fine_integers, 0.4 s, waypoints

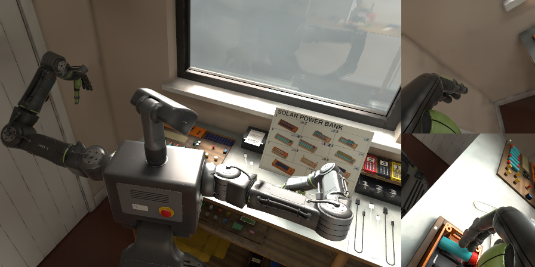R 227 -485 51, 1 -1 -100, 27 96 0, 24, tips 15 29 124, 24 66 126, 6 69 128, -10 40 66, -22 40 59. L 400 445 338, 0 0 -100, -100 0 0, 96, tips 15 12 123, 21 -106 124, 4 -106 125, -13 -107 122, -28 -104 102. Base. Camera -607 -230 1006, 78 12 -62, 17 -98 3
22656,-48500,5117,4215,30981,-77,2372,1471,2855,12397,2365,6559,12571,650,6894,12779,-984,3995,6573,-2171,3956,5907,39995,44517,33802,22214,-22202,0,9600,1505,1199,12308,2108,-10565,12424,400,-10618,12530,-1253,-10691,12154,-2813,-10437,10222,0,0,0

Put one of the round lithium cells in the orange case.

24534,-47601,5486,3637,28387,3431,2211,1458,2868,12396,2361,6553,12572,650,6518,12500,-987,3987,6522,-2156,3957,5918,39953,44499,33812,22216,-22206,-3,9600,1505,1200,12308,2108,-10565,12424,400,-10618,12530,-1253,-10691,12154,-2813,-10437,10222,0,-12,-5
